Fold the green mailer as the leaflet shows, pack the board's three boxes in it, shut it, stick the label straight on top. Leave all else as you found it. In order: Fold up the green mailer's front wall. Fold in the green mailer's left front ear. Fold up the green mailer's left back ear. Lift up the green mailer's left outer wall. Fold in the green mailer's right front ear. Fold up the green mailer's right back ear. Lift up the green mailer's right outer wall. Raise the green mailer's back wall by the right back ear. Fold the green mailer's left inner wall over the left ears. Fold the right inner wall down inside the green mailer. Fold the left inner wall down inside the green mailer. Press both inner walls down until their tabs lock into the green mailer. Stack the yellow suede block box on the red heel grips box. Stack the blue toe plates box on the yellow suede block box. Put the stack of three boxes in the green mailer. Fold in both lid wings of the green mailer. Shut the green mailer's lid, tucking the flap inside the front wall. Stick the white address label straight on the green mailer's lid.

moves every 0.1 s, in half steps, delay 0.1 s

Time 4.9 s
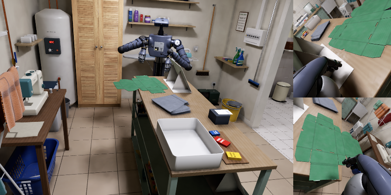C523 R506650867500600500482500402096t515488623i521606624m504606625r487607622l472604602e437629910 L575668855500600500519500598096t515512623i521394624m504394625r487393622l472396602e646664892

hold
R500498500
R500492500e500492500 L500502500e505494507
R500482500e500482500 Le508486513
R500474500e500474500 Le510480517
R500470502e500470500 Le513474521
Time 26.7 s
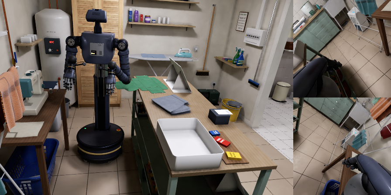C523 R364661658500600501503501400096t515488623i521606624m504606625r487607622l472604602e331667732 L439669661500600501497499600096t515512623i521394624m504394625r487393622l472396602e467668743

B500498511
B501498517
B501498524
B502498530
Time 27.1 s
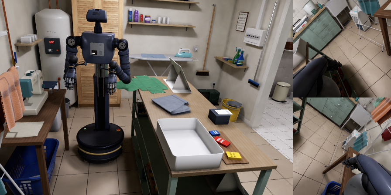C523 R367661658500600500506500400096t515488623i521606624m504606625r487607622l472604602e332667730 L442668664500600500494500600096t515512623i521394624m504394625r487393622l472396602e468668745

B502498536
R502498502 B502498542
L502500500 B502498547
L502500500 B503498552
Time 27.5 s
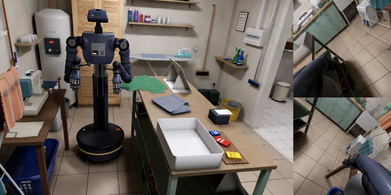C523 R379661655500600500516500401096t515488623i521606624m504606625r487607622l472604602e336667722 L452668668500600500484500599096t515512623i521394624m504394625r487393622l472396602e470668752

B503498557
B504498563
B504498567
R502500501 B504498571
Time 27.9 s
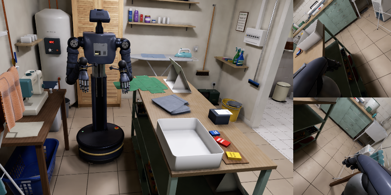C523 R398661652500600500532500405096t515488623i521606624m504606625r487607622l472604602e345667711 L468668677500600500467500595096t515512623i521394624m504394625r487393622l472396602e471668763

L502500501 B504498575
B505498578
B505498581
B505498584
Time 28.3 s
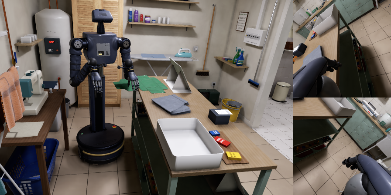C523 R423661653500600500552500415096t515488623i521606624m504606625r487607622l472604602e358667699 L486668693500600500448500585096t515512623i521394624m504394625r487393622l472396602e470668778

B505498586
B505498588
B505498589
B505498589
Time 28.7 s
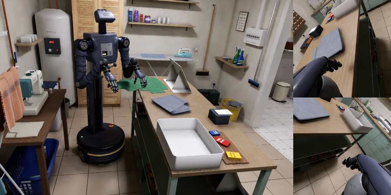C523 R450661660500600500572500430096t515488623i521606624m504606625r487607622l472604602e376667690 L501668715500600500428500570096t515512623i521394624m504394625r487393622l472396602e465668793

B505498588
B505498588
B505498587
B505498586
